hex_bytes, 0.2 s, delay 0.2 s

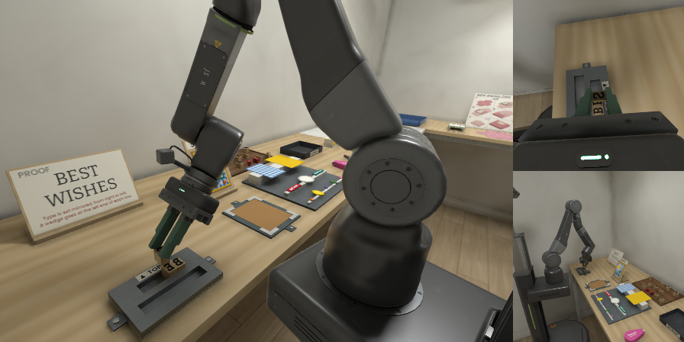R -160 307 389, -43 77 -48, -74 0 67, 24. Base. Camera 380, 2 37 93, 100 -4 0

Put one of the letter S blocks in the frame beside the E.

7CF7FC83E800800800D52800800800
